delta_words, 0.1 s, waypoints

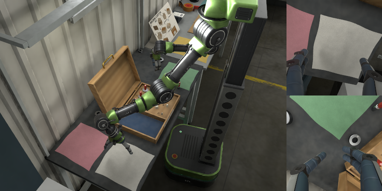R 89 1236 1472, 1 100 -1, 35 -1 -94, 40, tips 0 -29 145, 12 28 146, -12 28 146. L -143 1252 773, 0 100 0, 96 0 -29, 126, tips 0 75 145, 12 -74 147, -12 -74 147. Base. Camera 1357, 0 73 69, 100 0 0

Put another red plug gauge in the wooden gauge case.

R right 4 away 77 tipaway 1 cw 3t500500500i500501500m500500500 L right 0 tipaway 0
